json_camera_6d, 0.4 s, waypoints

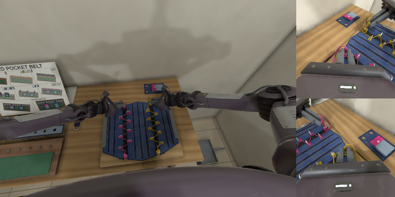R 27 16 827, -70 5 72, 47 -73 50, 8. L -161 36 814, 59 -9 80, 67 61 -42, 8. Base. Camera 1591, 0 -57 -82
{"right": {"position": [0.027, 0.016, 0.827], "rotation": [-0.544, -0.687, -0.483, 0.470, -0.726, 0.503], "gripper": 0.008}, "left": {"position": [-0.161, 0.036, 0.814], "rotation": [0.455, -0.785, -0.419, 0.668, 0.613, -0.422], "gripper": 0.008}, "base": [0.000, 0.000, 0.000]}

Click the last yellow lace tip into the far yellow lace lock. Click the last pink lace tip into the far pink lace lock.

{"right": {"position": [0.032, 0.030, 0.839], "rotation": [-0.570, -0.684, -0.455, 0.468, -0.726, 0.505], "gripper": 0.000}, "left": {"position": [-0.166, 0.051, 0.827], "rotation": [0.480, -0.789, -0.384, 0.667, 0.613, -0.424], "gripper": 0.000}, "base": [0.000, 0.000, 0.000]}
